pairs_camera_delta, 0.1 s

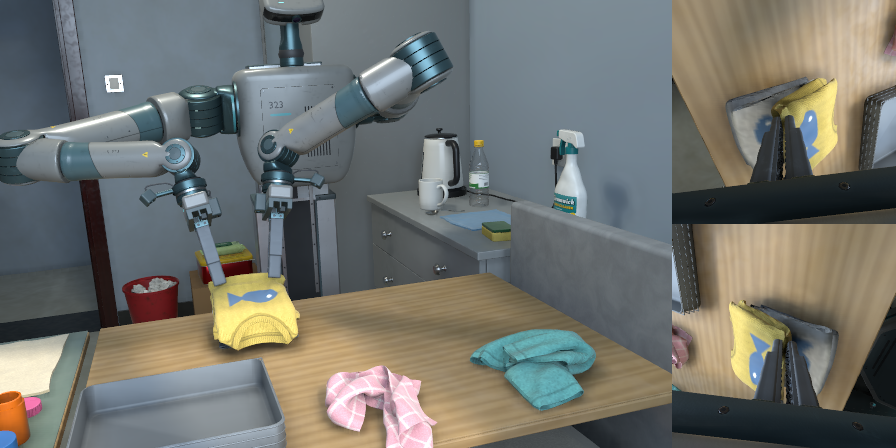R -231 110 1229, 33 94 -12, -21 19 96, 6. L -125 98 1255, -2 98 -20, 22 -20 -96, 4. Base. Camera 478, -5 -97 -23

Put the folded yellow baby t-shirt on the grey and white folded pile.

R: position x=-1 y=+1 z=+3 rotation rx=+0.6 ry=-0.1 rz=+0.1 grip=+1 | L: position x=-1 y=+1 z=+3 rotation rx=+0.6 ry=+0.0 rz=+0.1 grip=+2 | base forward=+0 left=+0 turn_left=+0.0
